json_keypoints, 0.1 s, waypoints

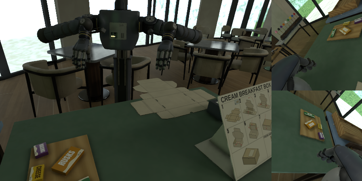R 497 -116 1028, 0 0 -100, 100 0 0, 96, tips 15 -12 123, 21 106 124, 4 106 125, -13 107 122, -28 104 102. L 529 292 1049, 17 -4 -98, -96 20 -18, 96, tips 15 12 123, 21 -106 124, 4 -106 125, -12 -107 122, -28 -104 102. Base. Camera 1373 224 1311, -90 -6 -44, -8 100 3
{"right": {"points": [497.1, -116.3, 1147.6, 438.9, -116.4, 1027.7, 554.9, -116.3, 1027.5], "thumb": [14.9, -12.0, 123.1], "index": [21.1, 105.6, 124.2], "middle": [3.9, 106.3, 125.3], "ring": [-12.5, 106.7, 121.6], "little": [-28.1, 104.4, 102.2]}, "left": {"points": [507.9, 296.2, 1166.7, 472.7, 303.3, 1038.4, 584.5, 280.0, 1058.9], "thumb": [15.1, 12.0, 123.1], "index": [21.1, -105.7, 124.2], "middle": [4.0, -106.2, 125.3], "ring": [-12.5, -106.9, 121.5], "little": [-28.1, -104.4, 102.2]}, "base": [0.0, 0.0, 0.000]}

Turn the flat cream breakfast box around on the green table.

{"right": {"points": [496.4, -117.3, 1148.0, 438.4, -117.4, 1028.0, 554.4, -117.3, 1028.0]}, "left": {"points": [507.7, 296.1, 1166.7, 472.7, 303.3, 1038.3, 584.4, 279.9, 1059.0]}, "base": [-0.2, 0.0, 0.057]}
